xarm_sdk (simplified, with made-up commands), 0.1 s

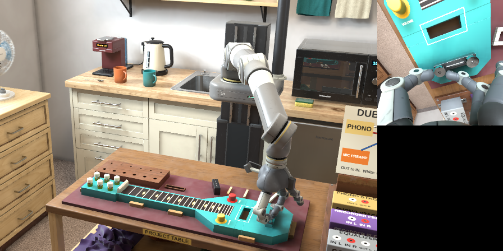R 761 297 71, 0 0 -100, -93 37 0, 24, tips 0 -25 158, 30 124 157, 0 22 160, -30 125 157. Base. Camera 1970 448 809, -88 -31 -35, -34 94 2
arm.set_servo_cartesian([761.4, 297.5, 71.5, -179.9, 0.2, -111.8])
arm.set_gripper_position(134)
arm.move_thumb(0.0, -25.0, 157.6)
arm.move_index(30.3, 124.2, 157.0)
arm.move_middle(0.0, 22.4, 160.0)
arm.move_ring(-30.3, 124.9, 156.6)
base.move(0.0, 0.0, 0.0)

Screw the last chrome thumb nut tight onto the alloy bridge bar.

arm.set_servo_cartesian([761.6, 296.5, 71.5, -179.7, 0.2, -108.2])
arm.set_gripper_position(131)
arm.move_thumb(0.0, -24.8, 157.6)
arm.move_index(30.3, 124.1, 157.4)
arm.move_middle(0.0, 22.5, 160.0)
arm.move_ring(-30.3, 124.9, 156.5)
base.move(0.1, 0.0, 0.0)
